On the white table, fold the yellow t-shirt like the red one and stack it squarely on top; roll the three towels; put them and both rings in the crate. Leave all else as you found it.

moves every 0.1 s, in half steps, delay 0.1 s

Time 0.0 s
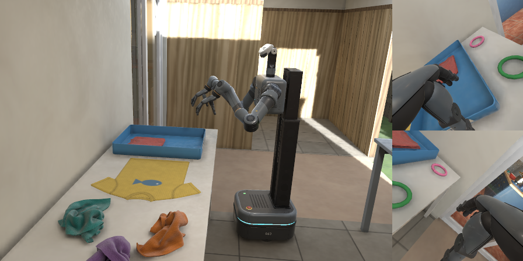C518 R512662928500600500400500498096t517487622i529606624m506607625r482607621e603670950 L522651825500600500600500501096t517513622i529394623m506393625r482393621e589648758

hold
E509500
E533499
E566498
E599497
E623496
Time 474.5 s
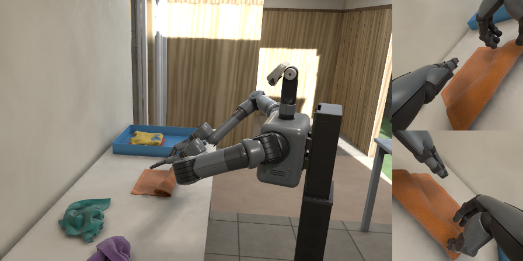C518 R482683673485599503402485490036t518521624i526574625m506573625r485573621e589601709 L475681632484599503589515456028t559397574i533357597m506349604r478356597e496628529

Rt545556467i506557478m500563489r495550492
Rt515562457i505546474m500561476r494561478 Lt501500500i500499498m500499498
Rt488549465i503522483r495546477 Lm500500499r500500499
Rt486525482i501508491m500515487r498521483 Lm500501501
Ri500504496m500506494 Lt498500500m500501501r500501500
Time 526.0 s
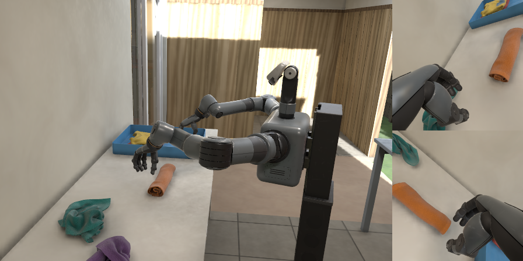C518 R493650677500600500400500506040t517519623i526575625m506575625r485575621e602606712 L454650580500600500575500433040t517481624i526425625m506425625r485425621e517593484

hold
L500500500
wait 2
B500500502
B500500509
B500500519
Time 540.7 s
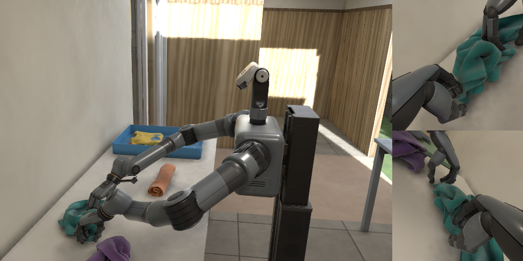C518 R405699567488598484440480423021t517529623i525566625m506567624r486565621e495633644 L406698526490599502598511481021t517471623i525434624m506432624r486435621e495626457

Rt500506499i500495499m500499500r500498500 Lt501489497i499507498m500504499r500503500
R500504502t499495502i500501501m500500501r500501500 Lt500501500i500500501m500501500r500502500
Rt500501500i500499500r500497500 Lt500498500i500503500m500502500r500503500
R500504500t501508498i500495499m500497500r500496500 Lt500495499i500504499m500503499
Rt502515495i499491497m500495498r500495500 Lt500491498i500505499r500503500
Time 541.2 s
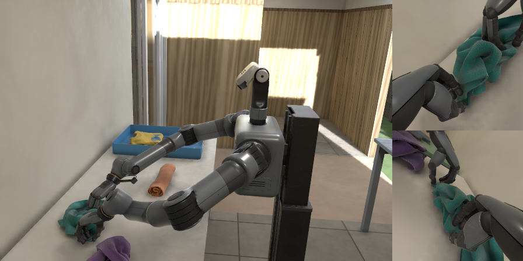C518 R405699567488598484440480423014t517533623i525562624m506565624r486563621e495633644 L406698526490599502598511481013t518466622i525438624m506435624r486438621e495626457

Rt502517494i499490497m500494498 L498504500t501487495i499508497m500505498
Rt501511496r500498500 Lt501490496i499507498m500504499r500502500
R498504500t502516493i499488496m500494499 Lt502484493i499511496m500506499r500502500
Rt503517492i499487495r500499500 Lt503483493i499512496m500505499
Rt503520490i499484494m500494498r500498500 L498504498t503479490i499515494m500506498
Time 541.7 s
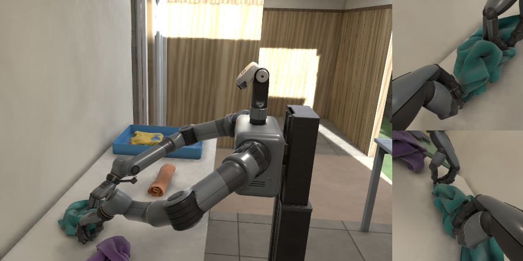C518 R405699567488598484440480423000t517544620i525559624m506559623r486558621e495633643 L406698527490599502598511481000t517458620i525441623m506441623r486442621e495626457

R498506498i499483493m500494498r500498500 Lt504477489i499517494m500507498r500502500
Rt504516492r500498500 Lt504477488m500507497
R498504498i499486494m500494498r500498500 L498504500i499518493m500507497r500502500
Rt505515492r500498500 Lt504476488i498519493m500508497r500502500
Rt505516492i499485494m500494498r500498500
L498504500t504475487
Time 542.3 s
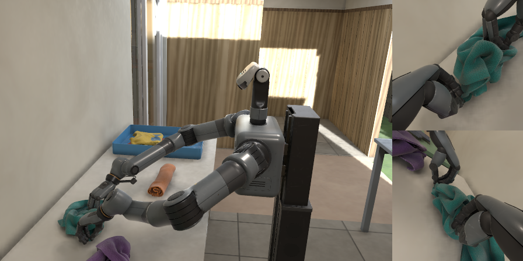C518 R405699566488598484440480422000t516551617i524555623m506556622r487555621e495633643 L406698527489599502598511481000t517457621i525441624m506443623r487445621e495626457

Rm500493497 Lt504474487i498519492m500508497r500502500
Rt505517491i499484493r500498500
Li498520492
Lt504473486m500509496
Rm500493497 Lr500501500
Ri499484492 Li498520491
R502496502502504498500 L500498500t504472486
R504484504502508498500 L502486500498502498500
R509472505504510498500 L504474502i498521491m500509496
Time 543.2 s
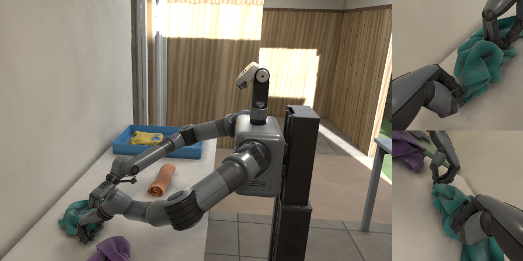C518 R405698566488598485439481423000t515552618i524554623m506555623r487552621e495632643 L406697526490599502598511481000t517457621i525442625m506444624r487448621e495626457

R511464507504512498500 L506466501500504500500r500501500
R513462505502512498500t505517490 L506464501500504500500
R511464505502512498500 L506466501500504498500t504472485e499474494
R511468505502512498500t501491505i500498501m500498501r500495500 L504468502e499472494
R509468507502512498500e502482516 L504468502500504498500i498522490
